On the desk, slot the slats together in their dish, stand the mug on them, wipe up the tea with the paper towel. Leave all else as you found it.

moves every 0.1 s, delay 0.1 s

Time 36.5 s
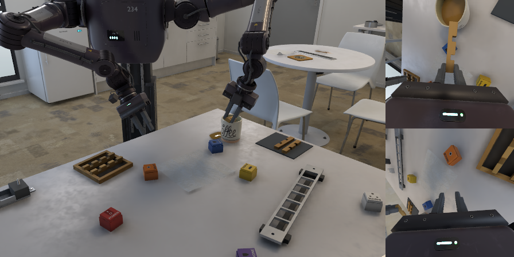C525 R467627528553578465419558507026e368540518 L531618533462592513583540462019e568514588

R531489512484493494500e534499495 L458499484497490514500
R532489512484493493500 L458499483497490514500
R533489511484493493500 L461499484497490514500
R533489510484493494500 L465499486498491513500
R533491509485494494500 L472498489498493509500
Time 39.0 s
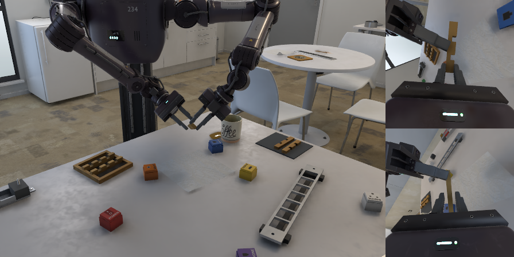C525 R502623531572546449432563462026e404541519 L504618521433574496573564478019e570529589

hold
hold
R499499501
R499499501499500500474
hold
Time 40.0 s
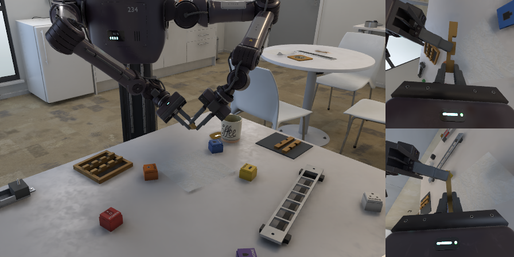C525 R503623530572546448432563462011e404542519 L504618521433574496573564478019e570529589

hold
L499499501500500499510
L499499501500500499508
hold
L500499502
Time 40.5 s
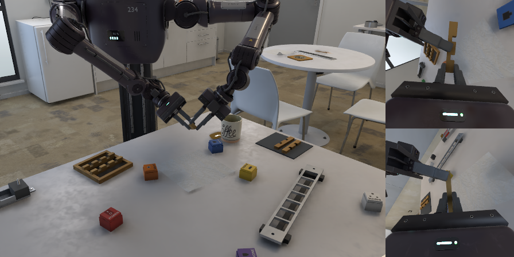C525 R503623530572546448432563462011e404542519 L504618521434575496574564478025e570529589

hold
hold
L501497502
L505492502
R496501500500500501500 L514489504499501500500
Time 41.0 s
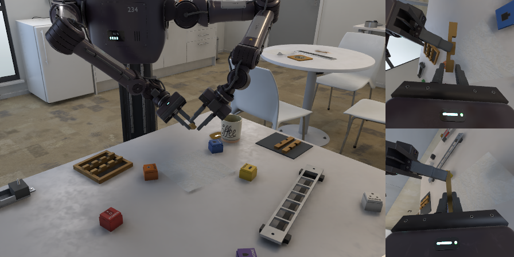C525 R503623530572546448432563462011e404542519 L505617521434575496574564478027e570526589

R491504497500499501500e489505498 L526487508498502498500
R481506494500497504500e478502495 L536491513496503496500
R467507489500494509500 L542498519495505494500
R457507486500492512500 L546505522494506493500
R452507484500491515500 L547508523493506492500
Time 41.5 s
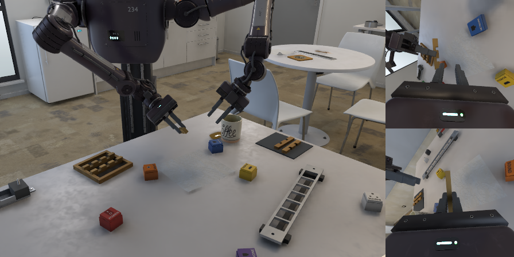C525 R492626526570553453429556457011e395541517 L523614527439579495576557470027e566510592

R450507484500490516500e452481498 L547510524494506492500
R449506484500490516500e443492501 L547511524494506492500
R448507484500490516500e443497507 L546512523493507492500
R448506483500489516500e446498510 L545512523493507491500
R449506483500489516500e451500515 L545512524494506491500
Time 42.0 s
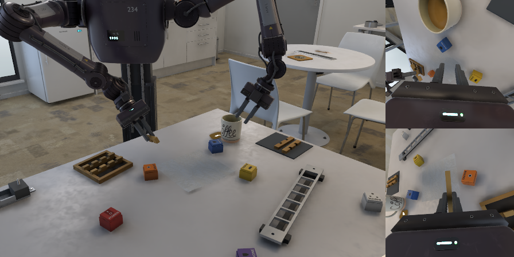C525 R461630516557575467425531441011e361532519 L552621541452587490579539452027e562499594

R449507483500490516500e458502515 L546512524494506492500
R448508484499491516500e464503515 L546513523493506492500
R448509483499490516500e474497513 L546514523493506491500
R449511483500490516500e480499511 L545514523493506491500
R451512483500491515500 L545514522494506492500
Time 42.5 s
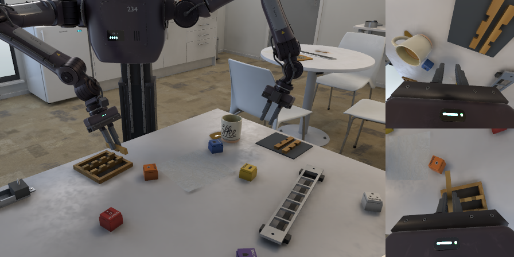C525 R433635506538589476432509427011e343532527 L578629554464592484577519439027e563501594

R460514487500493512500 L545515522494506492500
R473514491500495508500e495506502 L545516522493506492500
R485514496500497505500e496514502 L540518520494506493500
R494512499 L532519516495505494500
R499508500 L521518511497503495500
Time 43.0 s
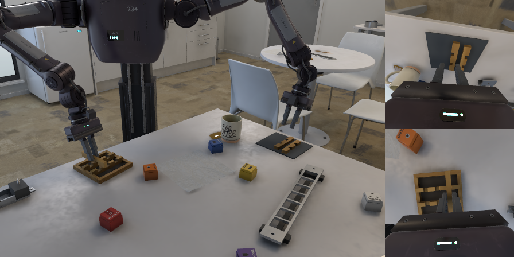C525 R420643502527594479438500421011e340535529 L601638564474594477571502429027e567512595

R499504501 L509516505
L501510501
L498503501
hold
L499499501
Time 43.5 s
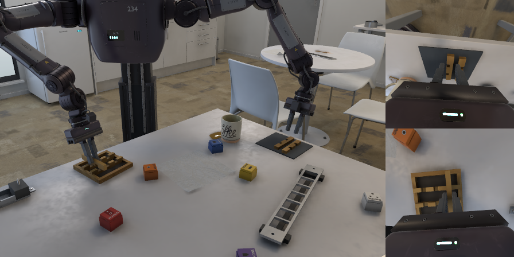C525 R420644502527594479438500421011e340536529 L604644566476594476570500429027e568517594

hold
hold
hold
R500500500
hold
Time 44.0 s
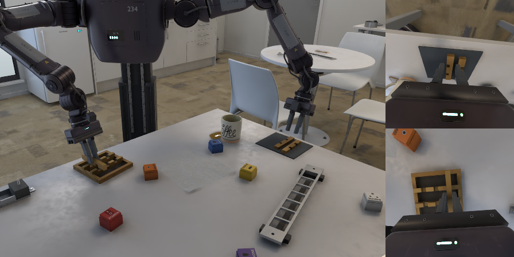C525 R420644501527594479438500422011e340536529 L604644566476594476570500429027e568517594

R500499501
hold
hold
R498501502502500503500 L499503501
R497502503504500505500 L499507501499499500500
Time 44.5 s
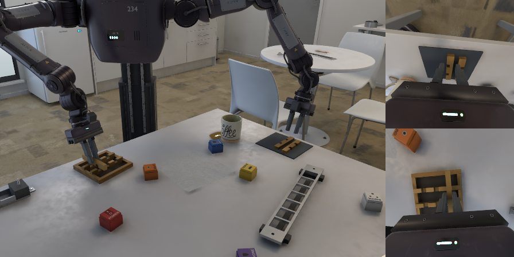C525 R420644502525595480438500422011e341536528 L604644566476594476570500429027e568518594

R498503502505500506500 L500511501
R499504501504500505500 L500512501
R499505500502500503500 L499511501
R499505501 L499508501
R498504501 L498505501
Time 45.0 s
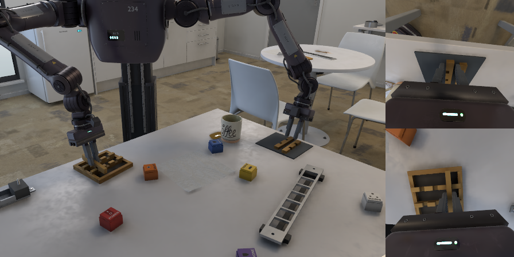C525 R420646502519597485438500421011e346536525 L604650566476594476571500429027e569522594

R499503501 L499503501
R501502499 L499502501
R502501498
R502502499498500498500
R500504500496500495500
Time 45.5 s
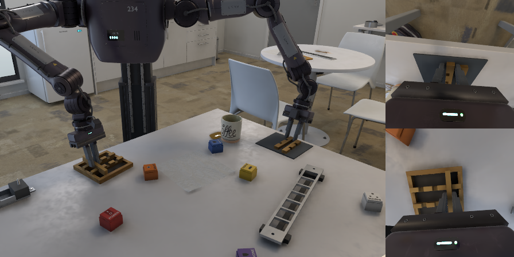C525 R421648501519597484438500421011e347537525 L604652566476594476571500429027e570524594

R499506502495500494500
R498507502496500494500
R498508501
R498508501499500499500
R499506501
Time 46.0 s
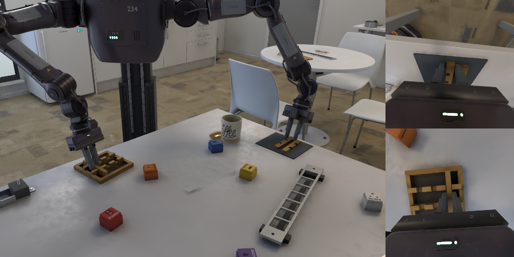C525 R421651501527594479438500421011e342540528 L604652566476594476571500429027e570524594

hold
hold
hold
hold
L499498500
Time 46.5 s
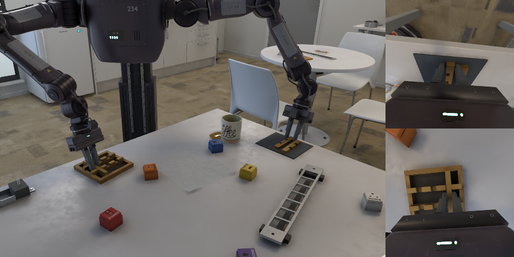C525 R421651501527594479438500421011e342540528 L604652566476594476571500429027e570524594

L499498499
hold
hold
hold
R499503501500500500510 L500499501500500500473
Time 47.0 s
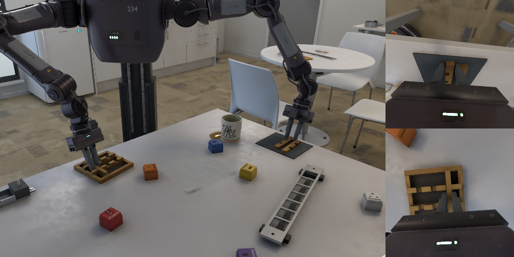C525 R421651501527594479438500421011e342540528 L604652565476594476571500429027e570524594

R499503501500500500508
hold
hold
hold
R499500501 L499499501
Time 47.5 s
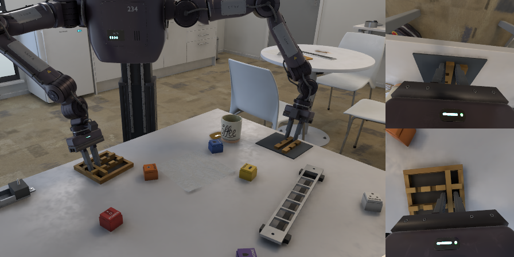C525 R421652501527594479438500421019e342541528 L604652565476594476571500429023e570524594

hold
hold
R499496501 L499496501
R499492500 L499490500
R502485501501500499500 L493482498499502499500
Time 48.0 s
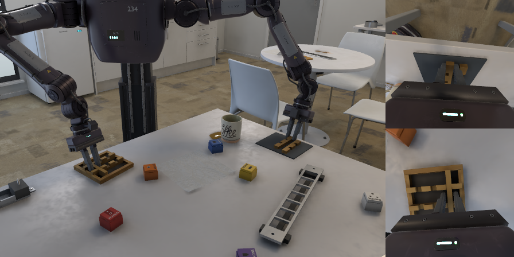C525 R420650501527594479438500421019e342540528 L604650565476594476571500429019e569523594

R508477503503499498500 L483474494497507499500
R519474507506498496500 L472473489495511499500
R533476511510497494500e515492490 L463478484493515499500
R543480513514497492500e521496487 L458484481492517499500
R547482514515496491500e524501487 L458487481492517499500
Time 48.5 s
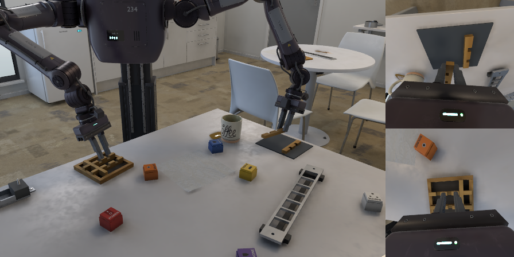C525 R434638505536593494442518420019e346535525 L588638558472592472553490416019e566508595

R547484515515496491507 L457487481492517499500
R546485515515496491500 L456488482491517499500
R545486514514496491500 L456489482491517499500
R545486514514496491500 L457489482492518499500
R546486514515496491500 L458490482492518498500e496492492
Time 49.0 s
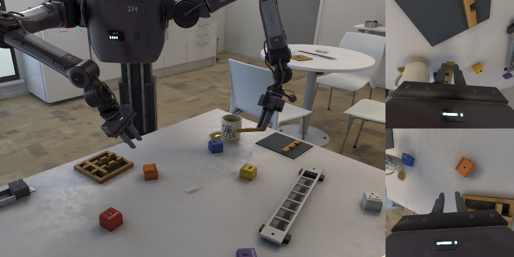C525 R461630513550583523454548426026e360540519 L564632547465588469522475406019e563500593

R546486514515497491500 L456491482492517498500
R546486515514497491500 L456490482492517499500
R546486515514496490500 L457490482492517499500
R546486516514496490500 L457490483492517499500
R547487516514497491500 L457490483492517499500
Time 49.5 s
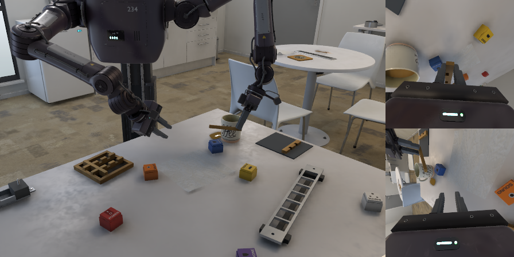C525 R487623521560563548469575441026e379549517 L540628537456584469490461409019e561498590

R545489516513497492500 L458490483492516498500
R540493516511497493500 L461491484492515499500
R530497515508498495500 L468493488494513499500
R517501512 L479495493496508499500
R507503507 L488496496498504500500
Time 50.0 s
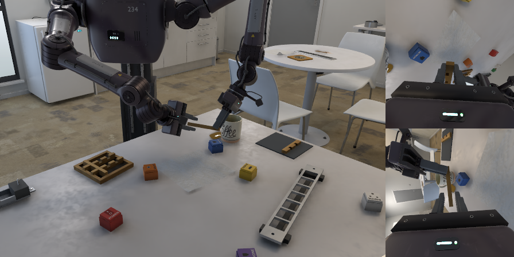C525 R506620529563547561480587454026e397556521 L522624529451582470467451420019e562500588

R501501503 L494498499499502500500
hold
L500499501
hold
hold
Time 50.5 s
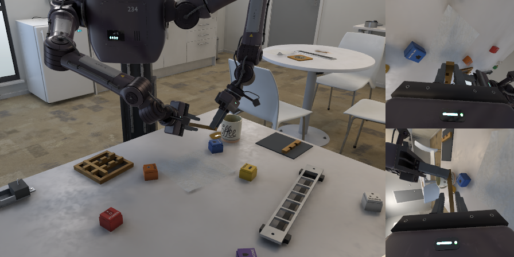C525 R507620529564547561480587454026e397556521 L521624528450581470465450421019e562500588

hold
R498500501 L499499502
hold
hold
hold
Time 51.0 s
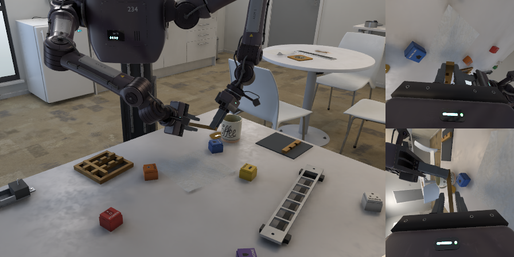C525 R507621529564547561480586454026e397556521 L521624528450581470465450421019e562500588

R501501504
R503503506499500499500
R505505508
R507506509
R506505508
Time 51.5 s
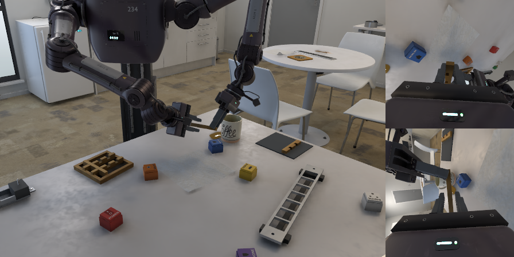C525 R510623532564547561481586453026e399558522 L521624528450581470465450421019e562500588

R503503505
R501501503
hold
hold
R499499501500500500474
